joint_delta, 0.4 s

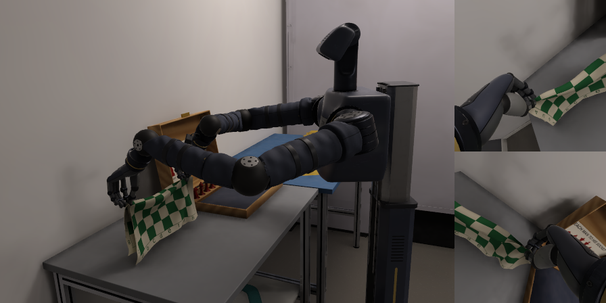R joints 81 16 -81 93 44 -103 95, 587 -38 181, 1 -1 -100, 90 -44 1, 0, tips 17 45 122, 21 59 125, 4 58 124, -13 54 122, -27 56 109. L joints 76 33 -63 66 70 -64 2, 718 200 189, 2 -1 -100, -89 45 -2, 0, tips 16 -45 123, 21 -57 126, 4 -54 124, -12 -51 122, -28 -52 109. Torso joints 683. Base. Camera 328 1277 608, 8 -97 -24, -100 -7 -4

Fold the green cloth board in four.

R522536510511521510467500t500512495i499488496m500497499r500500500l500500500 L510502500527488480542500t501484493i499514495m501503499r500500500l500500500 T501 B500500500
